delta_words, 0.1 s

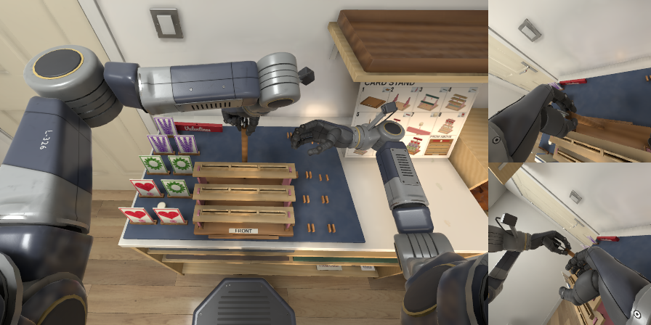R 153 410 345, -78 0 -63, -63 1 78, 36, tips 15 21 125, 21 73 126, 4 72 126, -13 73 121, -27 74 109. L 3 404 398, 0 100 0, 55 0 -84, 10, tips 15 -34 124, 24 -58 125, 6 -61 126, -10 -40 65, -21 -39 59. Base. Head 0 54. Camera 682, 0 82 58, 100 0 0

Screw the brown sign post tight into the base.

R left 2 up 1 near 1 tipaway 0t500500500r500500500l500500500 L left 3 up 1 cw 27 close 10t501483494i498510497m499510496r500500497l501500497 B500500500
